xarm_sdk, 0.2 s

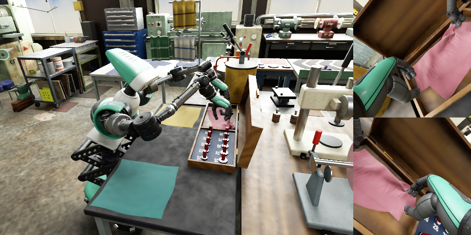R 676 -110 64, 0 0 -100, 100 9 0, 29, tips 15 25 124, 24 69 125, 6 69 125, -10 41 66, -22 39 60. L 671 98 60, -1 1 -100, -97 24 1, 30, tips 15 -25 124, 23 -69 125, 6 -70 125, -10 -40 67, -21 -39 59. Base. Camera 633 -1125 606, -16 87 -47, 99 16 -3
right.set_servo_cartesian([675.7, -110.3, 64.4, 179.8, -0.2, 95.4])
right.set_gripper_position(259)
right.move_thumb(15.1, 24.9, 124.1)
right.move_index(23.5, 69.0, 125.3)
right.move_middle(6.3, 69.3, 125.1)
right.move_ring(-10.2, 40.6, 65.9)
right.move_little(-21.6, 39.4, 59.6)
left.set_servo_cartesian([671.1, 97.6, 59.8, 179.2, 0.1, -103.8])
left.set_gripper_position(264)
left.move_thumb(15.2, -24.7, 124.1)
left.move_index(23.3, -69.4, 125.2)
left.move_middle(6.1, -69.5, 125.4)
left.move_ring(-9.8, -40.0, 66.6)
left.move_little(-21.1, -38.8, 59.4)
base.move(0.0, 0.0, 0.0)

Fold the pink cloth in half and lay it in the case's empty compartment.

right.set_servo_cartesian([667.4, -112.3, 58.8, 178.8, -0.1, 94.9])
right.set_gripper_position(260)
right.move_thumb(15.2, 24.7, 124.2)
right.move_index(23.5, 68.8, 125.3)
right.move_middle(6.3, 69.4, 125.0)
right.move_ring(-10.2, 40.6, 66.1)
right.move_little(-21.3, 38.7, 59.5)
left.set_servo_cartesian([671.8, 98.6, 54.3, 180.1, 0.3, -101.8])
left.set_gripper_position(266)
left.move_thumb(15.4, -24.4, 124.2)
left.move_index(23.3, -69.6, 125.2)
left.move_middle(6.1, -69.6, 124.7)
left.move_ring(-9.9, -40.1, 66.7)
left.move_little(-21.2, -39.1, 59.5)
